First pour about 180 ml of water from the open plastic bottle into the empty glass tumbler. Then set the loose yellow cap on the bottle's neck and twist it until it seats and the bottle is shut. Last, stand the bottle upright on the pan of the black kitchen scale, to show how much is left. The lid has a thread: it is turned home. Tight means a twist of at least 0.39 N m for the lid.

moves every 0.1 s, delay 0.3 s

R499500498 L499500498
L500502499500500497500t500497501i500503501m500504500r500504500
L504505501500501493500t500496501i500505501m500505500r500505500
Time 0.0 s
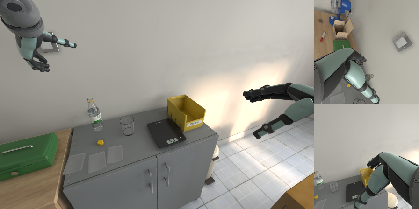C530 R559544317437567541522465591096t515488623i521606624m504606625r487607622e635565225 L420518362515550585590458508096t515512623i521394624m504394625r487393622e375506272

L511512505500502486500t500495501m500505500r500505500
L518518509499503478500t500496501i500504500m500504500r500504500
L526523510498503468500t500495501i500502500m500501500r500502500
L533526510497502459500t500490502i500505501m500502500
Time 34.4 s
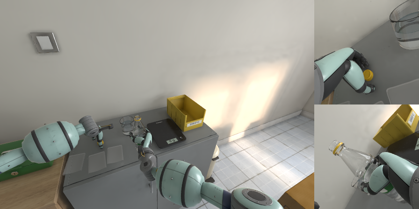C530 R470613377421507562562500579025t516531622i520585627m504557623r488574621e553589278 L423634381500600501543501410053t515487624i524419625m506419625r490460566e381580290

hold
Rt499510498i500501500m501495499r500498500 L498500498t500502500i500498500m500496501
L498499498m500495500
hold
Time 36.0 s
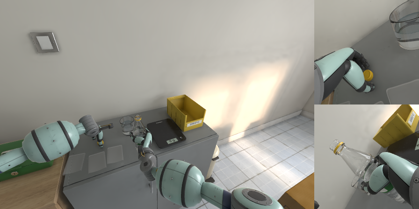C530 R470613377421507562562500579023t515531622i521582626m504556624r488569621e553589278 L423633381500600500543500410043t515482624i524425625m506423625r490460566e381580290

Lt500496500i500504500m500505500
Lt500496500i500505500m500505500
Lt500496500i500505500m500505500
Lt500496500m500505500
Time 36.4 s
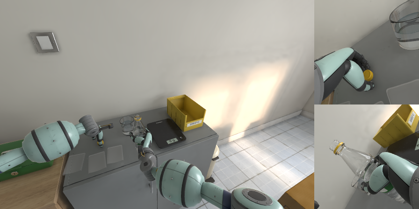C530 R471613377421507562562500579023t515531623i521582626m504556624r488569621e553589278 L423633381500600500543500410035t515479624i524430625m506428625r490460566e381580290

Lt500496500i500505500m500505500
Lt500501500i500505500m500502500
Lt500499500i500501500
Lt501485496i499505498m500507497r500500498
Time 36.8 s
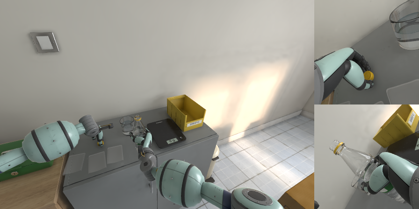C530 R471613377421507562562500579023t515531623i521582626m504556624r488569621e553589278 L423633381500600500543500410027t515476624i524435625m506433626r490460566e381580290

Lt503470491i498510496m500512495r500500497
Rt498509498m500495499 Li498511496m500513495
Lt502473491i498512496m499514494r500500497
Lt502473491i498513496m499515494r500500497
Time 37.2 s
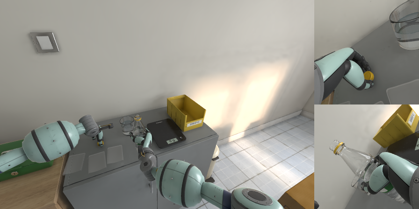C530 R471613377421507562562500579023t515531623i521582626m504556624r488569621e553589278 L423633381500600500543500410023t516474624i523437625m506434625r490460564e381580290

hold
Lr500500497
hold
L498497498r500499497
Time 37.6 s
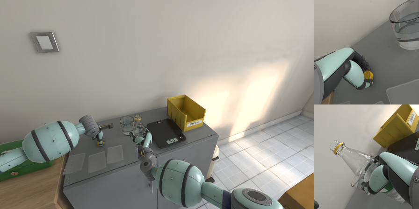C530 R471613377421507562562500579023t515531622i521582626m504557624r488569621e553589278 L423633381500600500543500410023t516473624i523437625m506435625r490460561e381580290

L498493498
R501499498 L500487498500499500500
R501499498501500501500 L502480498500497500500t501473490r500499498
R501499498501500502500 L505474498500494500500
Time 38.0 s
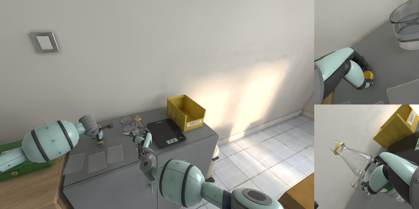C530 R471613377421507562562500579023t515531622i521582626m504557624r488569621e553589278 L423632380500600500543500410023t516474624i523437625m506435625r490459558e381580290

R501499498501500502500t498508498m501494498 L508471497500490500500
L513470496500487500500
R501500498501500502500 L516470496500485500500e529513526
L518472496500483500500t502470489i498514495m500516493r500499499e534513529
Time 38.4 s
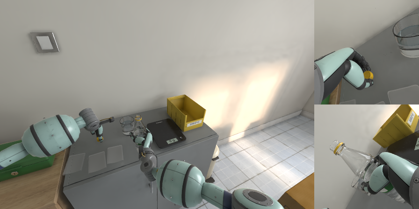C530 R471613377421505562562501579023t515531622i521582626m504557624r488569621e554590278 L426620380500600500553500415022t516473624i523437625m506435625r490458556e383580293

Re496504498 L519473495500482500500e537512530
R500499498 L517477495500484500500t502468487i498515494m499517492e534507528
L514481497500488501500t502466486i498516494m499518492e523492526
L511485497500490501500t502464485e510470525
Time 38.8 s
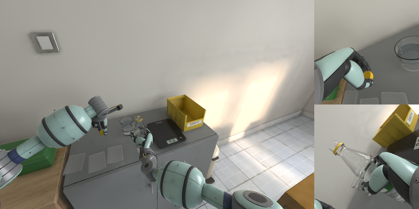C530 R471613377421503562562501579023t515531622i521582626m504557624r488569621e554591278 L434610379501600500571500429022t516473624i523437625m507435625r490457555e393583302

L509486497500490500500i498516494m499519492e504458524
L508485497500490499500t503464485e507456523
L510484497500490500500m498519491e512460522
L510483497500490500500e516461521
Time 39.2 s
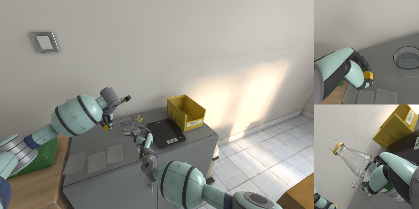C530 R472613376421503562562501579023t515531622i521582626m504557624r488569621e554591277 L440602377500600500583500444022t514473624i524438625m506434625r490457555e395572310

L511483497500489500500e519462520
L512481497500488500500e521460519
Re495501500 L514479497500487500500e526460519
Rm500495499 L516475497500485500500e530459517
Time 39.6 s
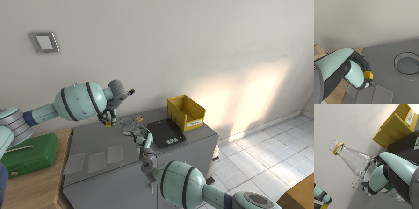C530 R472613376421503562562501579023t515531622i521582626m504557624r488569621e554591277 L444597377500600500590500456021t515473624i524438625m505434625r490457555e397554317

L518472496500484500500e535457516
L519472495500483500500e538458514
L520472495500482500500e541461512
L521475494500482500500e542468510
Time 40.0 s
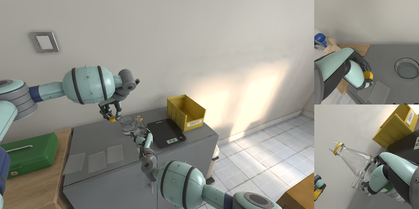C530 R472613376421503562562501579024t515531622i521582626m504557625r488569621e554591277 L452585375500600500598500480021t515473624i524438625m505434625r490457555e406535322

Rt499507499i500501500m500494498 L521477494500482501500e544472508
L522482494500483501500e544477507
L523486494500483500500e544482506
L523491494500482500500e544489506
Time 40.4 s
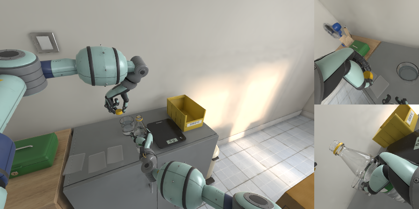C530 R472613376421503561562501579024t515530623i521583626m504557625r488569621e554591277 L461575373500600500600500508021t515473624i524438625m505434625r490457555e419519324

L523495494500482500500e543495506
L522500493500484500500e540501507
L521504493500485500500e537506507
L517507494500488500500e532511507
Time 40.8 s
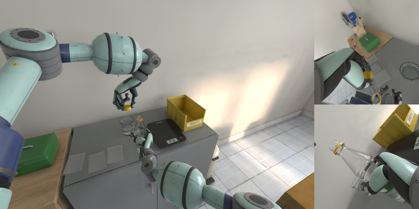C530 R472613376421503561562501579025t515530623i521583626m504557625r488569621e554591277 L470572372500600500595500531021t515473624i524438625m505434625r490457555e433512325

L512509496500491500500e527512506
L506509497500495499500e522509505
L502507498e517508504
L499504498e515508504
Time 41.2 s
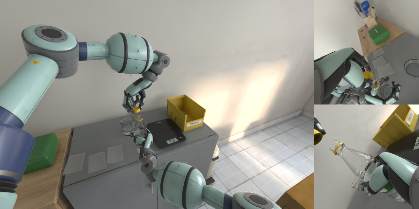C530 R471613376421503562562501579025t515530623i521583626m504557625r488569621e554591277 L478575370500600500587501548021t515473624i524438625m505434625r490457555e442512326

hold
hold
hold
L499502499
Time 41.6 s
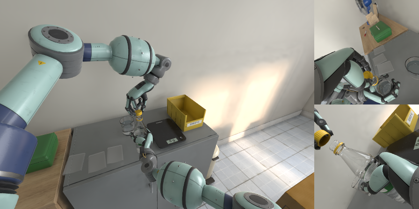C530 R471613376421503562562501579025t515530623i521583626m504557625r488569621e554591277 L479577370501600500587500550021t515473624i524438625m505434625r490457555e443512326

L499504500
L500507500
L500509500
L500509499
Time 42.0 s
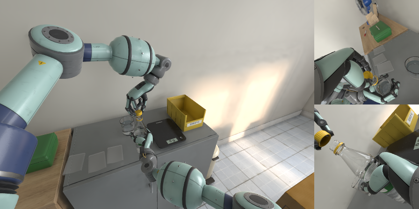C530 R472613376421503562562501579025t515530623i521583626m504557625r488569621e554591277 L479578370500600500587500550021t515473624i524438625m505434625r490457555e443512327

L499508499
L499507498
L498506498
L499505498
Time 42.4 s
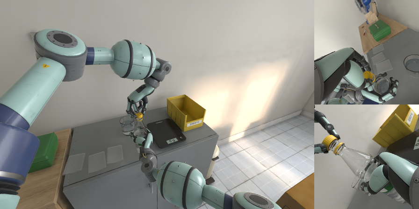C530 R471613376421503562562501579025t515530623i521583626m504557625r488569621e554591277 L480582371501600500587500549021t515473624i524438625m505434625r490457555e444514327

L499505498501503500500
L500505500500521500500
L500505501499542500500e503497499
L500505500499552500500e495493497
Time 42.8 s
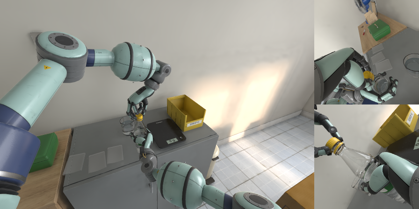C530 R471613376421503561562501579025t515530623i521583626m504557625r488569621e554591277 L480583371500600501588499548021t515473624i524438625m505435625r490457555e443515328

L500505500500554500500e487494496
Rt500509498 L500505501499554499500e481497496
L501505500499554500500e470509499
L501505500499554500500e460523501
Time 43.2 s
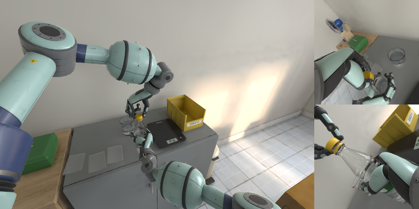C530 R471613377421503561562501579025t515530623i521583626m504557625r488569621e554591277 L480583372500600501598500481021t515473624i524439625m504435625r490457555e437509325

L500505500499554499500e457526498
L500505499499554499500e458520492
L500505498499554500500e461517489
L500505498500552500500e466519489
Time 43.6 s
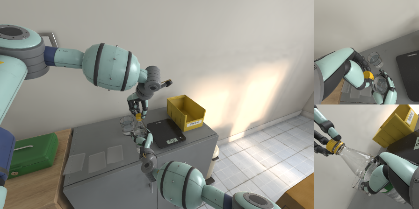C530 R472613377421503561561501579025t516531623i521584626m504557625r488569621e554591277 L481583372500600500554499416021t515473624i524439624m504435625r490457555e418513322

L500505498500549500500e471519490
Rt498507498i500499500m501494498 L499505498499544499500e481517493
L499505498499539499500
L499505498499536499500
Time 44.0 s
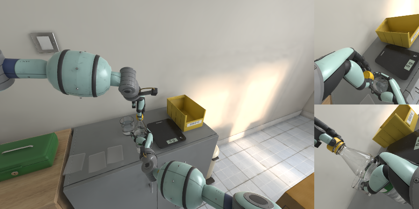C530 R472613377421503561561501579025t516531623i521584626m504558625r488569621e554591277 L482583371500600500481500402021t515473624i524439624m504435624r490457555e400520315

L499505498499535500500
L498505498500534500500
Rt497507499m500493498 L499505498500533499500e506519510
L499505498499534499500e508526513
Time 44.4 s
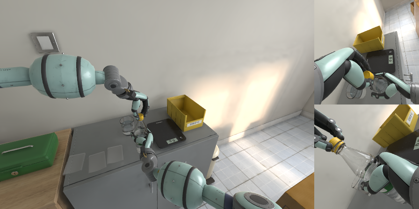C530 R472613377421503561561502579024t516531622i521584626m504557625r488569621e554591277 L482583370499600500428499430021t516473624i524439624m504435624r490457555e393525311

L499505498499536499500e514528517
L499505498499537499500t501464484i497516494e520527520
Rt498508498m501494498 L499504498499540500500e528527524
L498504497499546500500e537524528
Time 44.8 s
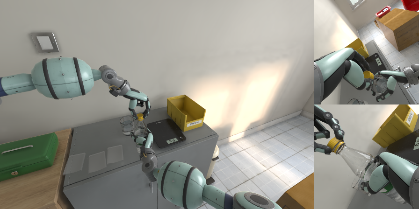C530 R472613377421503561562501579025t516530623i521583626m504558625r488569621e554591277 L482583370500600501404500474021t516473624i524439624m504436624r490457555e393534313

L498504497499543499500
L499504498499525499500
Rm500493497 Lt500464485
R498499498
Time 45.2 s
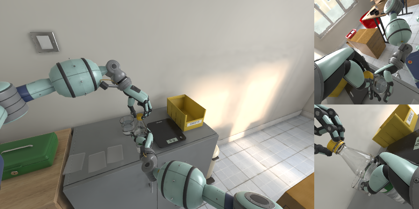C530 R472612376421503561562501579024t516531623i521583626m505557625r488569621e554591277 L481582370500600501404499527021t516473624i523438625m504435624r490457555e401542320

hold
L500504499500508500500
Rm500495499 L500504499500528500500
L499504500499545500500
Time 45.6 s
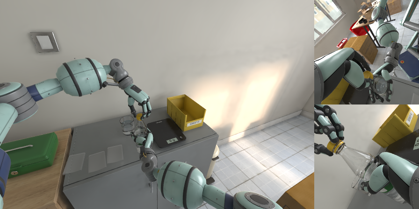C530 R472612377421503562562501579024t516531623i521583626m504556624r488569621e555591277 L481583370500600500406500535021t516473624i523438625m504435624r490457555e403542321

L499504500499551500500e561500525
L500503499499544499500t499465485m501518493
L500503498499525500500
L499503497t492464484i498518493m502515493
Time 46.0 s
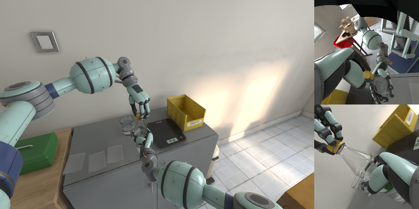C530 R472612376421503562562501579024t516531623i521583626m504557625r488569621e554591277 L480583370500600501444499583021t520473624i523438625m504437624r490457555e416542327

hold
hold
L500503499500515500500t489464484m500513494
L499503498500527499500e538497510
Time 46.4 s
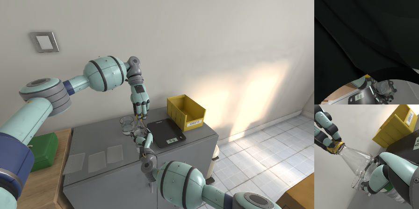C530 R472613376422503562562501578024t515531623i521583626m504557625r488569621e554591277 L481583370500600500455500589021t522473624i523438625m506437624r490457555e422542330

L500503498499521499500
Lt486464484m500513495
hold
hold
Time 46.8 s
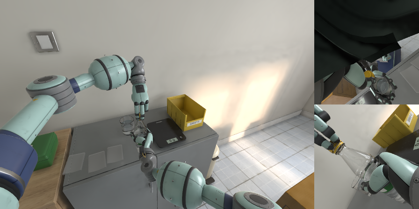C530 R471612376422504562562501578024t515531623i521583626m504557625r488569621e554591277 L480582370500600500477500597020t524473624i523437625m506437624r490457555e427539331

L499503498500511500500e524499504
L501503498500518500500t489466485i498514495m499517493e530491504
Rm501496499 L501502498500514500500
Rm501494498 Lt493473487i500503499m498522490
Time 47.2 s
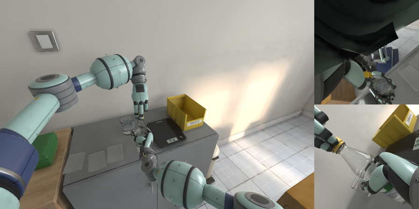C530 R472612377422504562562501578024t516531623i521583626m504557625r488569621e555591278 L480582370500600500483500598019t519471623i523440624m507434625r490457555e429538331

Lt497477491i500504499m496525490
Lt499478491
Lt501486495m497515495
Lt500498499i500499500m501501499
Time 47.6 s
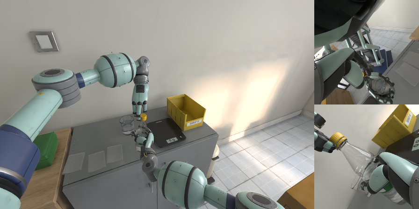C530 R473612376422503562562502578024t516531623i521584626m505556624r488569621e555591277 L480583370499600500494500600000t507458619i522452620m509438625r490457555e431536331

Rt495507498i500498500m500497499 Lt502512504i502489504m501491502r500502504
Lt504518505i503482505m500488502r500501505
Lt505524506i503479505m500486502r500500507
Lt505523503i500481502m499485500r500501506
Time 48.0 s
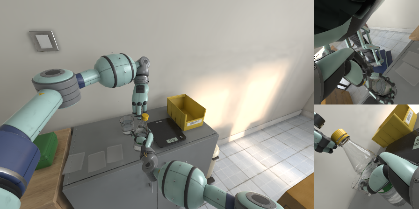C530 R472612376421502561561502579024t517531623i521584626m505556624r488569621e555591277 L480583369499600500494500600000t509454619i522453620m508441624r490457556e431536331

Lt503517501i499484501m499484499r500501505
Li499488500m498488499r500502504
Lm499497500
Rt500508499m500496499 Li500496500
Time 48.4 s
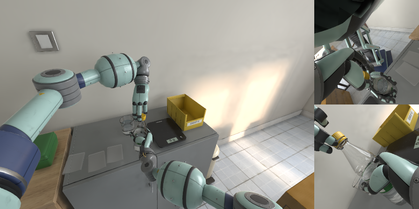C530 R471612376421503561561502579024t513531622i521584626m505556624r488569621e554591277 L480583369500600500495500600040t515481624i524429625m507423625r490459564e431536331

hold
Lt500504500i500495500m500498500
L499498498t500502500i500498500m500499500
Rt501509498 L499495498500499500500t500505500i500495500m500496500e518498503
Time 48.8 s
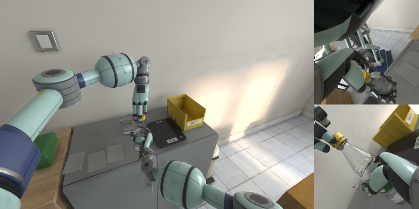C530 R471612376421503562562501579025t513530623i521584626m505556624r488569621e554591277 L480583369500600500495500600050t515485624i523421625m506420625r490460566e431536331

L500493497500497500500t500501500i500499500m500499500
L499490497501494500500t500505500i500496500m500496500
L499487498500490500500t500501500i500499500m500499500
L499483498500486500500t500504500i500496500m500496500
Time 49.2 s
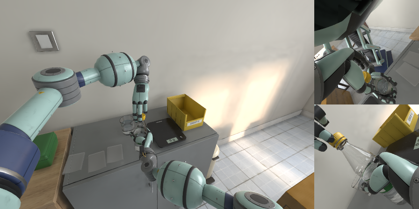C530 R471612376421503562562501579024t514530623i521584626m505556624r488569621e554591277 L481581369500600500493500600058t515489624i523417625m506417625r490460566e431534331

L499482498500483500500t500501500i500499500m500499500
L499480498501482500500t500504500i500496500m500496500
Rt501508498 L499480497501482500500t500501500i500499500m500499500
R500497498 L492486496500485500500t500504500i500496500m500496500
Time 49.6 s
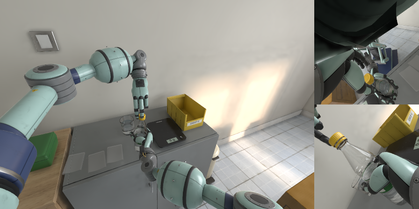C530 R471612376421503562562501579024t514531623i521584626m505556624r488569621e554591277 L480575370500600500473500596063t515492624i523414625m506414625r490460566e427532330

R500494498 L485494495500488500500t500506500i500494500m500494500e494498498
R500489499 L477496495500487500500t500510500i500491500m500491500
R500484499 L470495493500484500500t500511500i500490500m500489500
R502482500 L467494492500482500500t500511499i500490500m500489500
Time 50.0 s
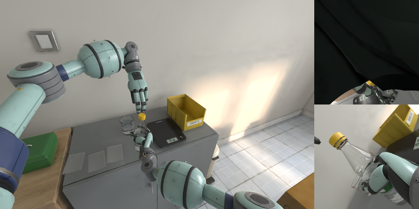C530 R472611376421503562562501579024t514531622i521584626m505556624r488569621e555591277 L476569369500600500450500586074t515497624i523408625m506408625r490460566e420529327

R506483503500501500500 L467494492500482500500t500509499m500490500
R513486510500502500500 L468495492500482500500t500506499i500496500
R520491515500503500500t502507499 L468495492500481500500i500497499
R526494520500504500500 L468494493500481501500e480501486
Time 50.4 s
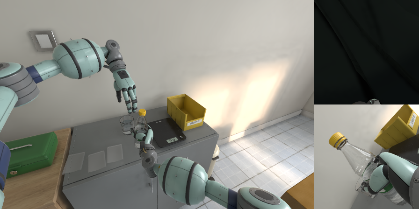C530 R474604378422503562562501578024t514531622i521584626m505556624r488569621e557588279 L463567366500600500429500570096t515510623i524397625m506395625r490460566e404530320

R529495523500504500500 L468494492500482501500
R531496524500504499500 L468494492500482500500
R531498523500504499500 L469495492500483500500
R531497523500504500500 L475496494500486500500
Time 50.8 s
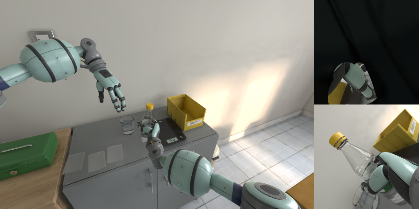C530 R483603387425502566566502575024t515530623i521584626m505556624r488569621e559585280 L450565364499600500414500550096t515512623i523397625m506394625r490460566e390532310

R531497523500504500500 L482496495500490500500
R527498520500504500500 L490497496500495500500
R522501515500503500500
R515504508500502499500
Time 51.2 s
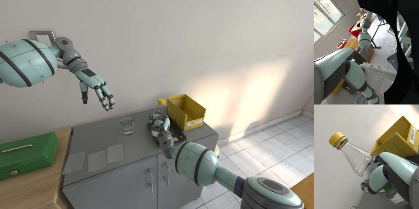C530 R497602398429502570570501571024t515530623i521584626m505556624r488569621e559583282 L440564362500600500405500531096t515512623i523397625m506394625r490460566e381536301

R509505502500502499500 L500500498500500500500
R504505498
R501504495
R499501494500500500500
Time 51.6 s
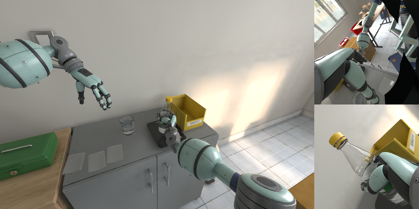C530 R504605405431502573573501569024t515530623i521584626m505556624r488569621e555582282 L439564362500600500404500529096t515512623i523397625m506394625r490460566e381536300

R500499494
hold
L500499499
hold
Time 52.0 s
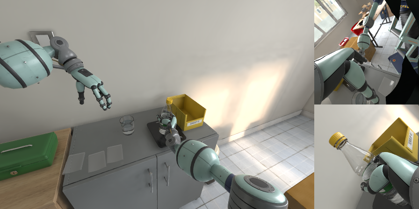C530 R505607405432502573573501568024t516530623i521584626m505556624r488569621e552582282 L439564362500600500404500529096t515512623i523397625m506394625r490460566e381536301

hold
hold
hold
hold
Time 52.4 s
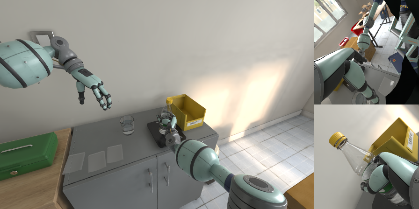C530 R505607405432503573573501568024t516530623i521584626m505556624r488569621e552582282 L439564362500600500404500529096t515512623i523397625m506394625r490460566e381536301

Rt499509498m499497499 L500499499
hold
hold
hold
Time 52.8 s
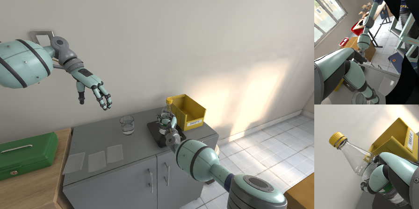C530 R505607405432503573573501568024t516530623i521584626m505556624r488569621e552582282 L439564362500600500404500529096t515512623i523397625m506394625r490460566e381536301

R500498493500500499500
R499498494499500498500
R498499494499500497500
R497499494499500497500
